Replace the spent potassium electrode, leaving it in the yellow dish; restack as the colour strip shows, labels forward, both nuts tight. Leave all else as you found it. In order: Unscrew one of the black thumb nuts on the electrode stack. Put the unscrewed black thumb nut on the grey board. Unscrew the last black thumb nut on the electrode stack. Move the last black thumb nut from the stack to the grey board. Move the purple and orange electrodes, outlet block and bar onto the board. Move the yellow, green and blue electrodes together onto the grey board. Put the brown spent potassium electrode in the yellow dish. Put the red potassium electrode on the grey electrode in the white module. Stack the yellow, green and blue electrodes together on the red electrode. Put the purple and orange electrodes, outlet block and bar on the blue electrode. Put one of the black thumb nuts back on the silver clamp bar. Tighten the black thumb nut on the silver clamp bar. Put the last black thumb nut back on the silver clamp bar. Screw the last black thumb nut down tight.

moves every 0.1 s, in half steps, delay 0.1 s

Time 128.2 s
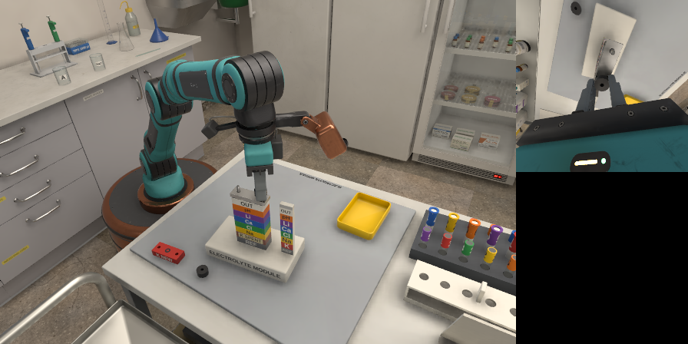C536 R490620388500600500483500599024

R500494502500394500500
R500494502500394500500
R500494502500400500500
R500494502500432500500
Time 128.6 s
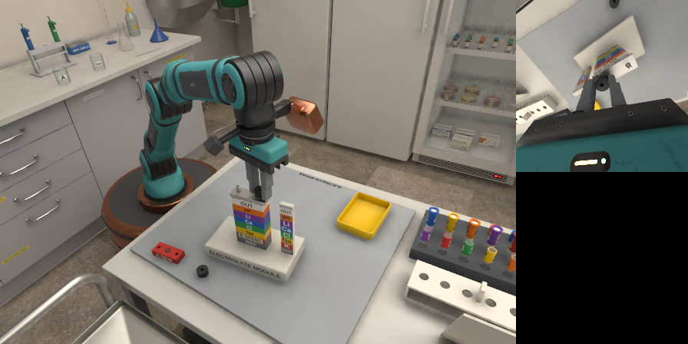C536 R490620388500600500423500564024

R498494502500468500500
hold
hold
hold
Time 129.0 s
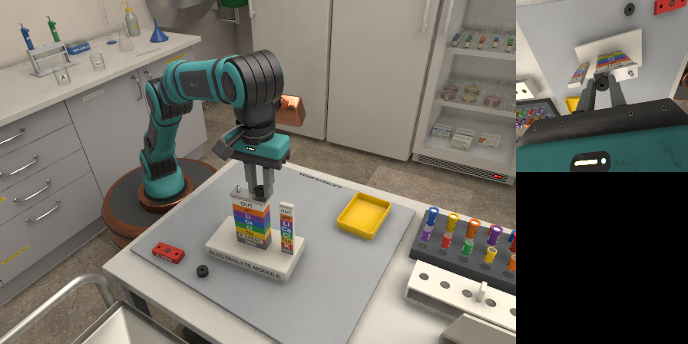C536 R491620388500600500411500546024

R498480502
R498466502500506500500
R494464499500530500500
R487474495500560500500
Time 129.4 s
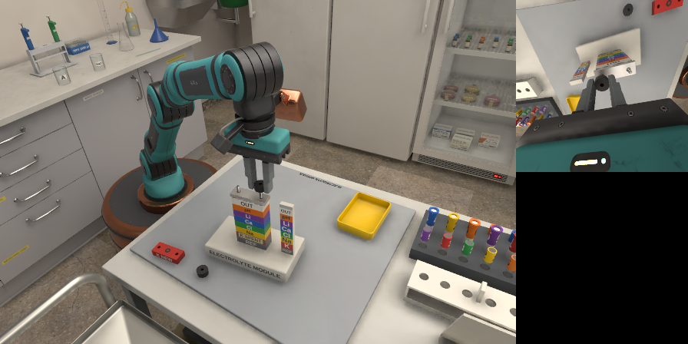C536 R490615388500600500414500552024

R479486490500586500500
R477494489500600500500
R476502487500606500500
R480510486500608500500
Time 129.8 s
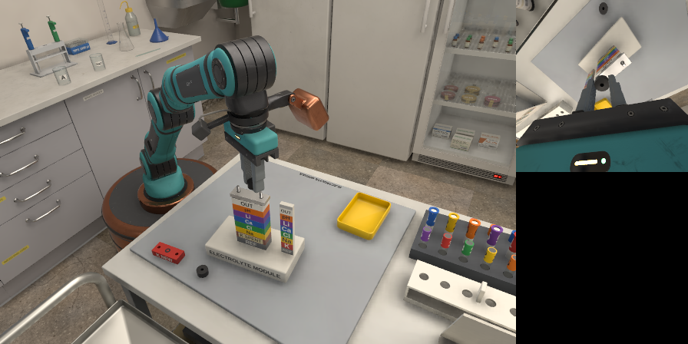C536 R487614386500600500453500588024

R480514486500610500500
R483516488498610500500
R483518488498610500500
R483520488498610500500
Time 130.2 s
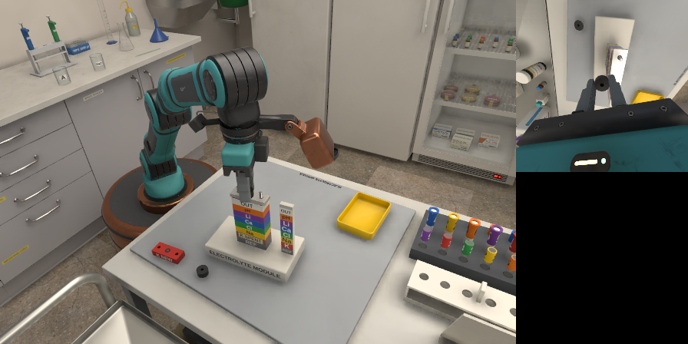C536 R484617383500600501524499597024

R482522486498610498500
R484524485498608500500
R484526485498608500500
R486532485500610500500
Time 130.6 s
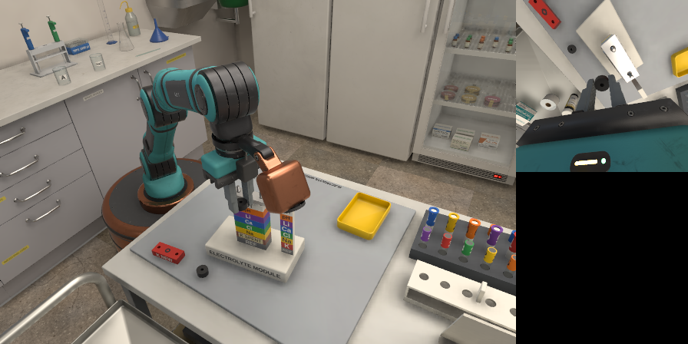C536 R480623379500600500588500548024

R484536485500610500500
R484542483498610500500
R485550481498608502500
R485556481500608502500
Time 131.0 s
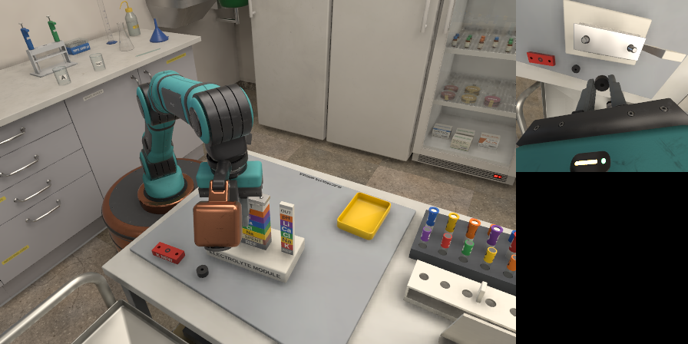C536 R478630376500600500599500485024

R485566481500608500500
R485574479498610500500
R485582479498610500500
R486588476500606500500
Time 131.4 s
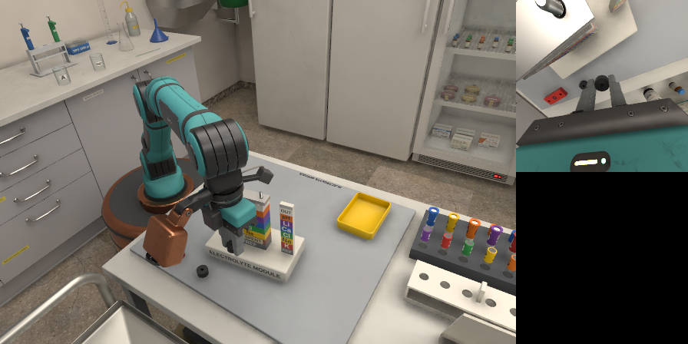C536 R475643372500600500564500423024

R487588480500590500500
R488580484500568502500
R494558493500540502500
R498538498500516500500
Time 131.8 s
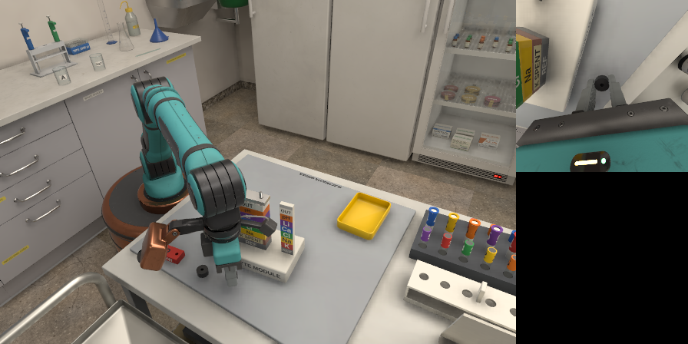C536 R473660368500600500514500401024

R500516502
hold
R501498504
hold
hold
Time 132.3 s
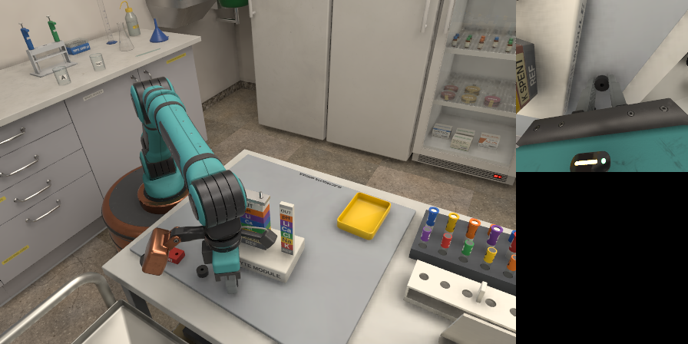C536 R473664368500600500510500401024

hold
R498498502500500500512
hold
hold
hold
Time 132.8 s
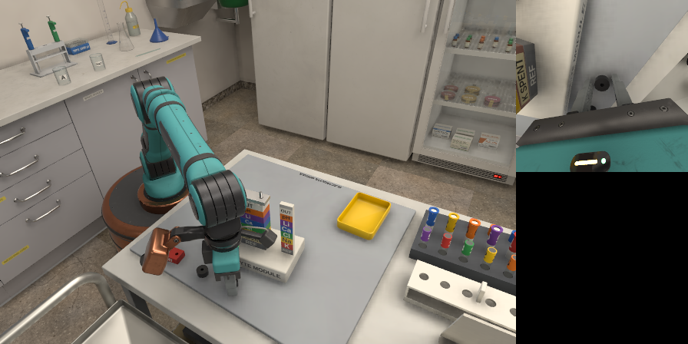C536 R473664368500600500510500401036

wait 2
R500482502500500500508
R498462502
R493436506500504498500
R486418509501508494500
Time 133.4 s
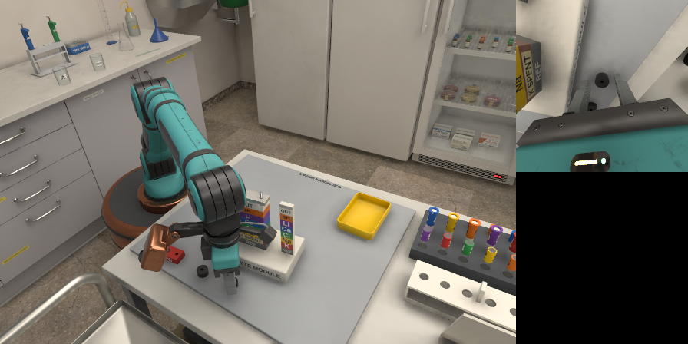C536 R473660368500600500510500401044

R478408519499514488500
R472408529500520482500
R470414550500530473500
R471422568498538466500
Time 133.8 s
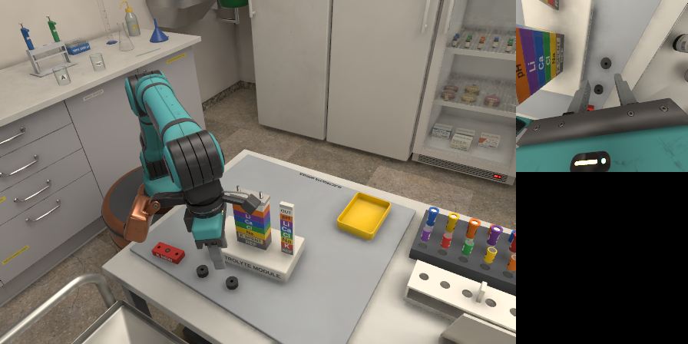C536 R469643372509600500499500400044

R478434583495544460500
R483444588491546459500
R497464585490540465500
R512478577492532473500
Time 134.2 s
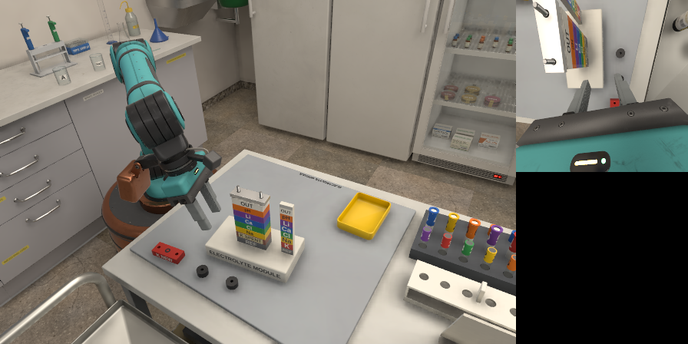C536 R464632387533594490471500404044

R524492560494522483500
R531500544495514489500
R530508524496508493500
R528510508
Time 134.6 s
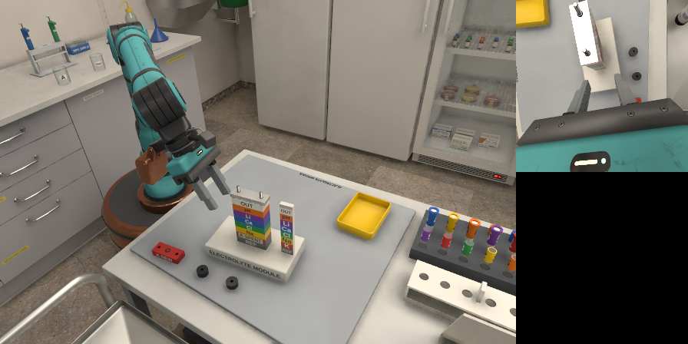C536 R469631398542589480457500410044

R518508500
R508500498500500500500
R500496502
hold
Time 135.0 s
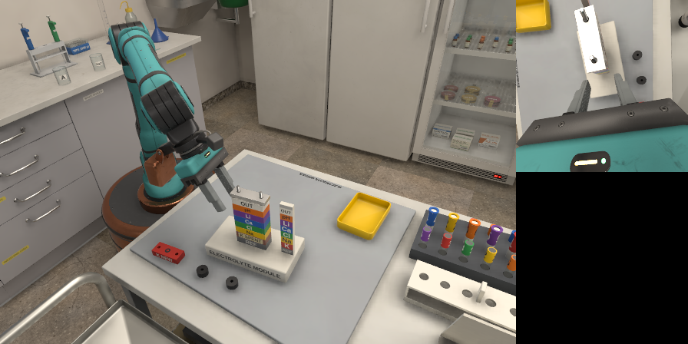C536 R472632397542588480456500410044

hold
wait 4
R509502496
R521506491
R531508485
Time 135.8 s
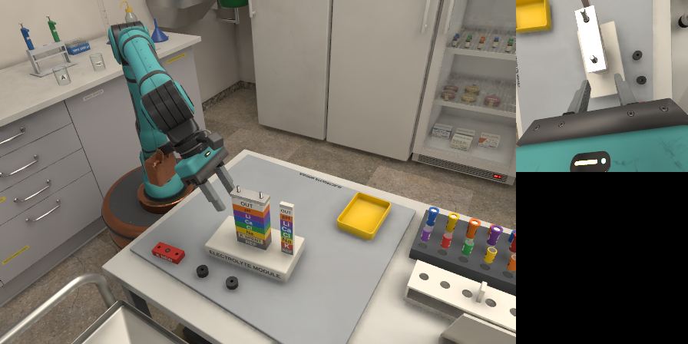C536 R473633397542588480456500410044

R533506484
R530502487
R524500490
R516498496
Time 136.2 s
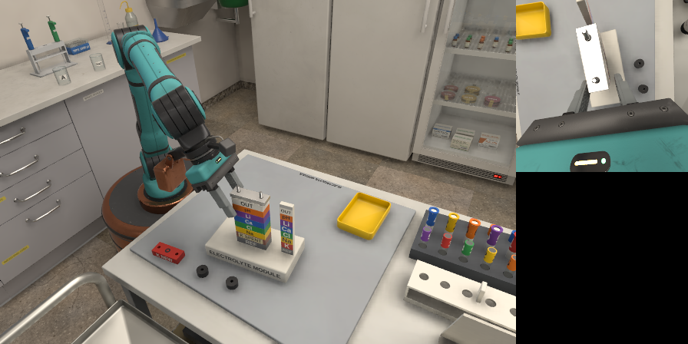C536 R479634394542588480456500410044

hold
hold
hold
R498496500500500500460
R498496502500500500460
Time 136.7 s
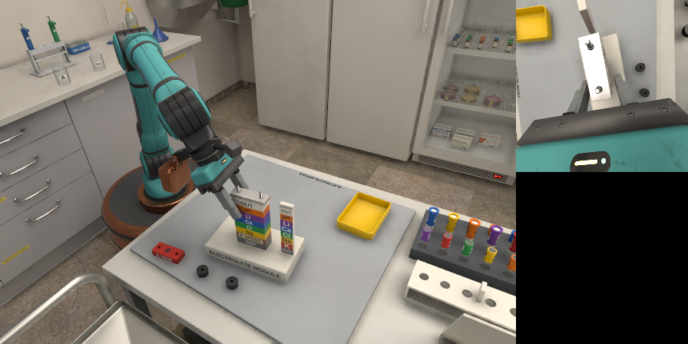C536 R481634393542588480456500410044

R498498502500500500462
R500498502
hold
hold
hold
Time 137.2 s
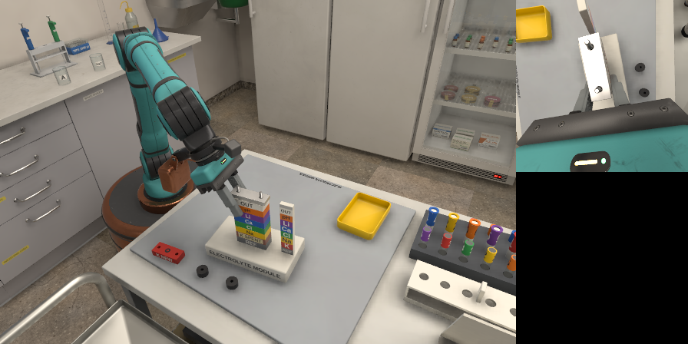C536 R481634393542588480456500410030

hold
R498484502
R498468502
R498442502
R500422502
R500404502
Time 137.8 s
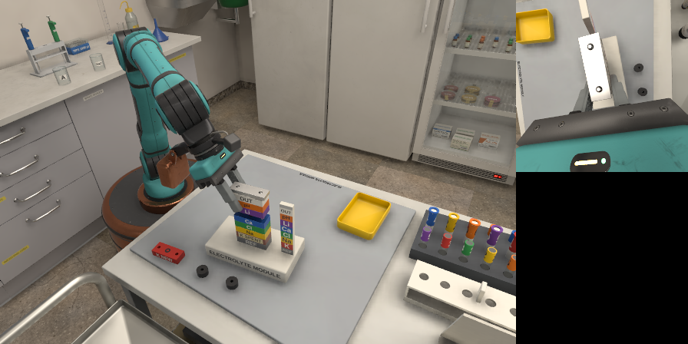C536 R480627393542589480456500410030

R500402502
R501412504
R502432508
R506466515
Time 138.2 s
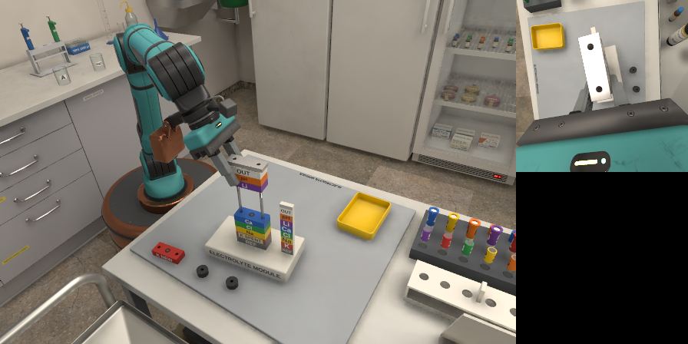C536 R481612393542589480456500410030

R509498522
R513532532
R518556541
R522580550
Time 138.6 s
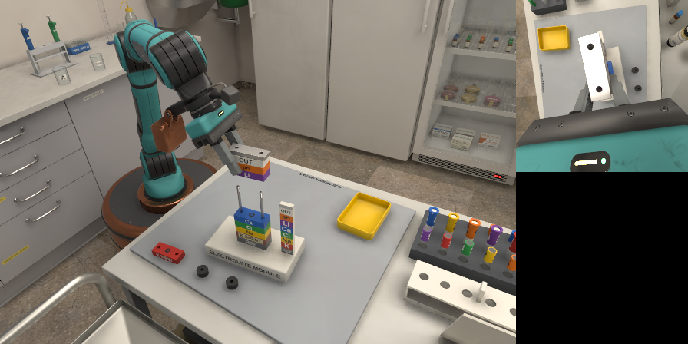C536 R482611397542588480456500410030

R526594558
R526602560
R526604562
R526604560
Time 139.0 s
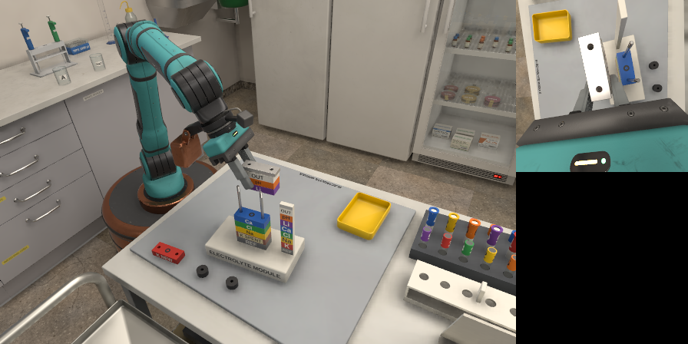C536 R487628407542588480456500410030

R524600558
R522592550
R516582542
R510562526
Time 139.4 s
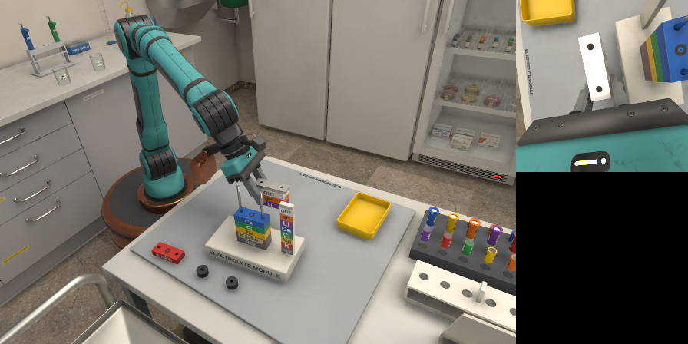C536 R492648417542588479456500410030

R503542514
R499520504
hold
R498496500
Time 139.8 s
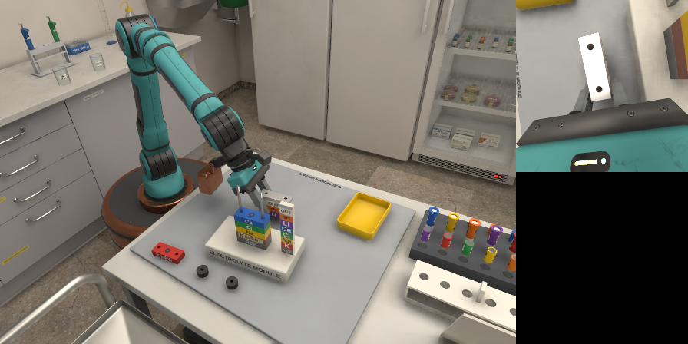C536 R494659421542588480456500410030

hold
hold
R498506500
R498514500
R498520500
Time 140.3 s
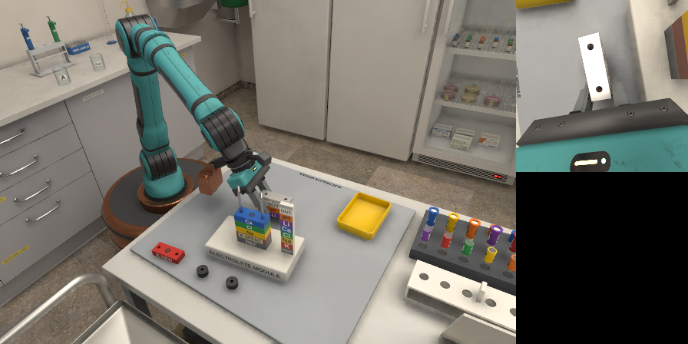C536 R494659421542588480456500410030

R498516502
R498508502
hold
hold
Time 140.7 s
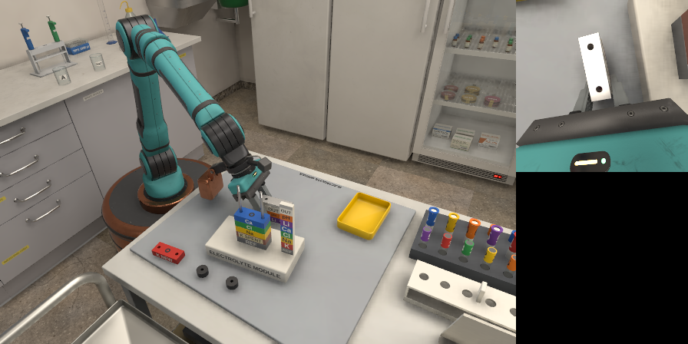C536 R494663420542588480456500410030

R500498502500500500514
hold
hold
hold
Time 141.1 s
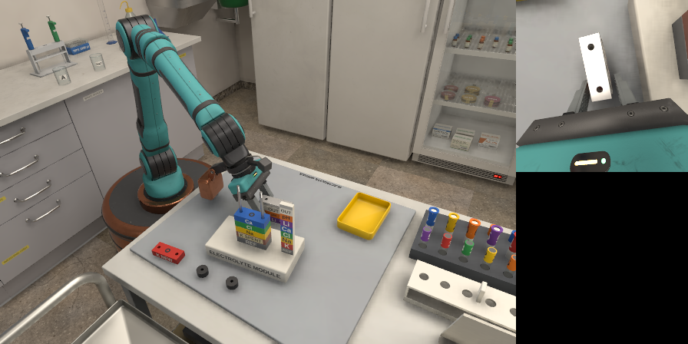C536 R494663421542588480456500410044

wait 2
R498482500
R498462500
R498436500
R496418501
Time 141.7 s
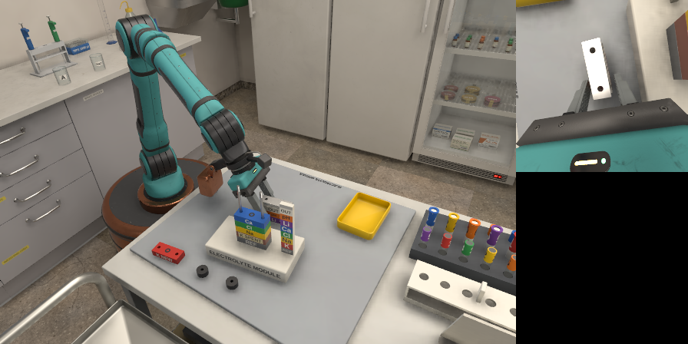C536 R494659420542588480456500410044

R487414495
R475422489
R458442479
R443460468
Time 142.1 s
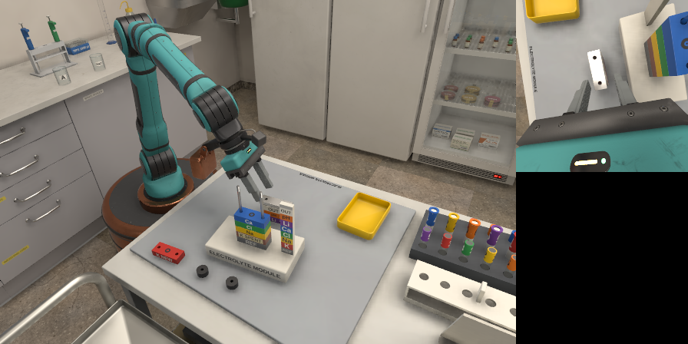C536 R491644419542588480456500410044

R426478453
R415492444
R419502441
R433506441
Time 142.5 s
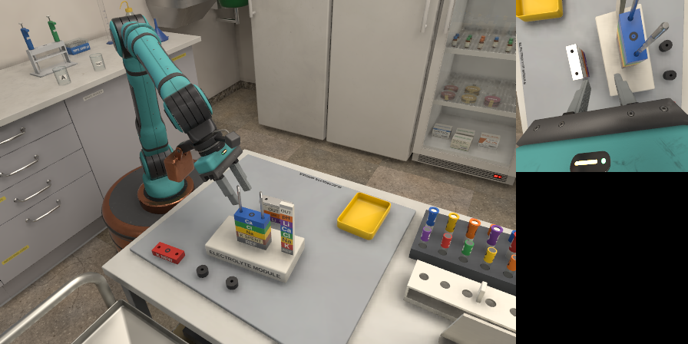C536 R475640408542588480456500410044

R461508447
R486512456
R507514468
R517514478
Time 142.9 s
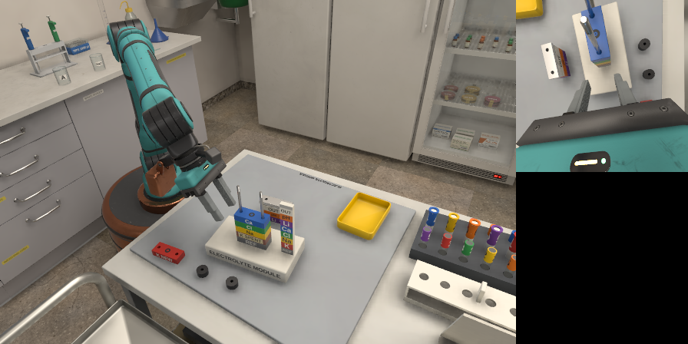C536 R470643399542588480456501410044

R516506490
hold
hold
hold
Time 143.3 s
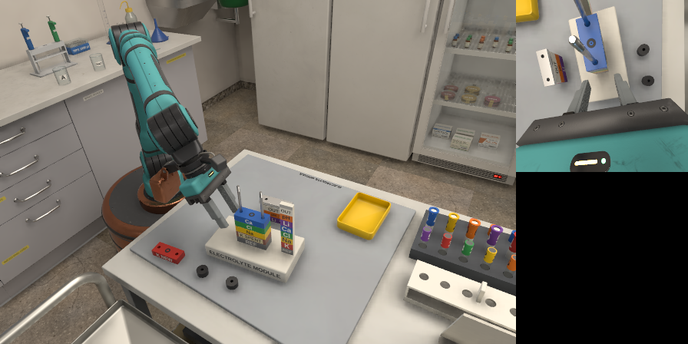C536 R472644397542588480456500410044

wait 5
R510502498
R521506491
R530508487
R533506484
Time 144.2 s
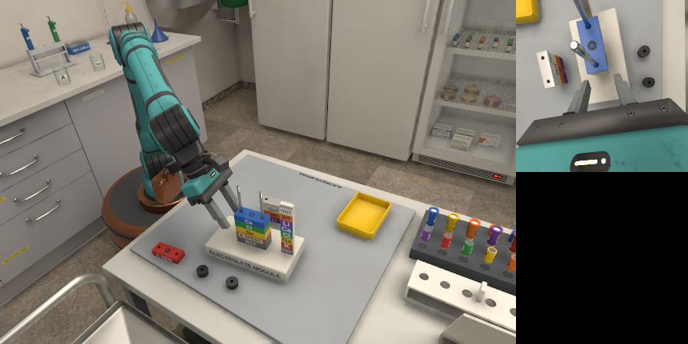C536 R474645397542588480456500410044

R530502487
R526502490
R516496496
hold
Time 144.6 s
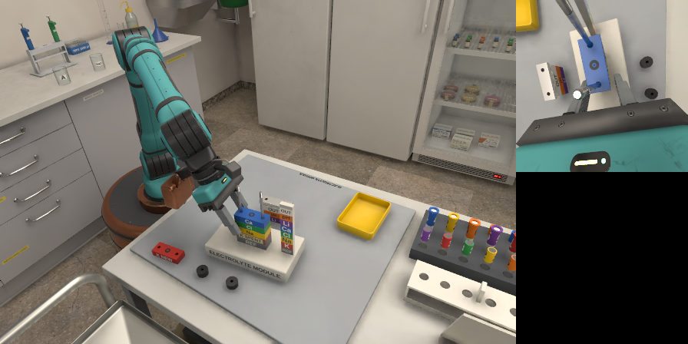C536 R480646393542589480456500410044

hold
hold
R498498500500500500460
R498498500500500500460
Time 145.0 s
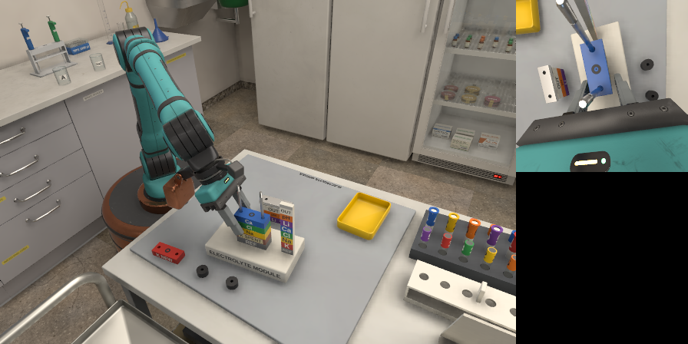C536 R481646393542588480456500410044

R500498502500500500460
R500498502500500500490
R500498502500500500490
R498498502500500500490
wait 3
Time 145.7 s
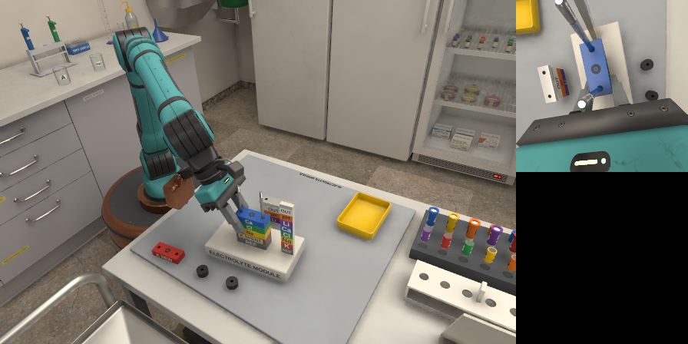C536 R481646393542588480456500410030

hold
R500486502
R500470502
R500446502
R498426502
R498410502
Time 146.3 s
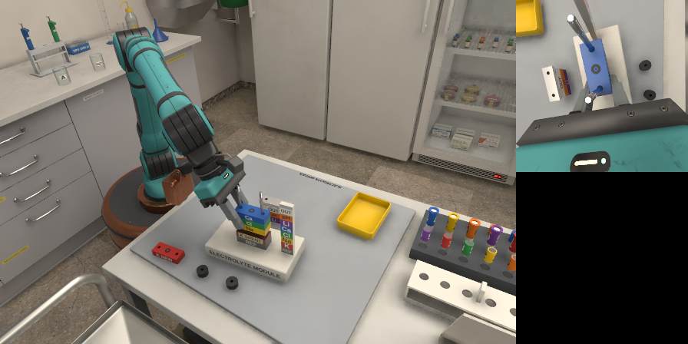C536 R481642393542589480456500410030

R498400502
R500398500
R500400502
R500408502
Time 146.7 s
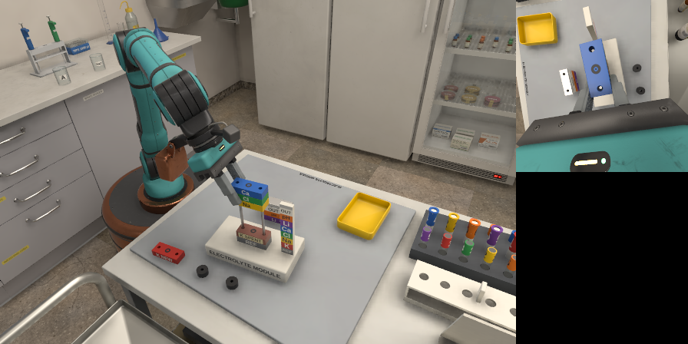C536 R480624393542589480456500410030

R499418504
R496440509
R493466516
R489500525498500498500
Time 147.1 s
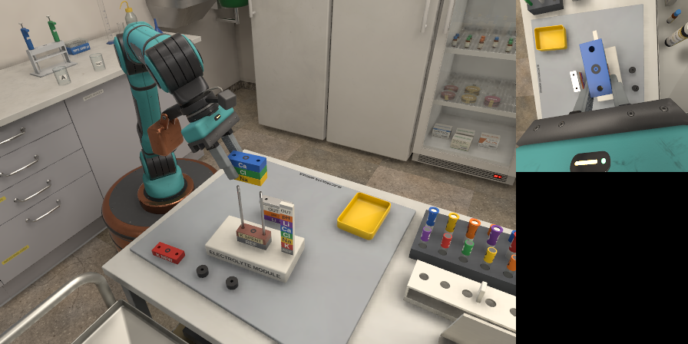C536 R480609394542589480456500410030

R485528534
R480554546
R476572555
R473586562
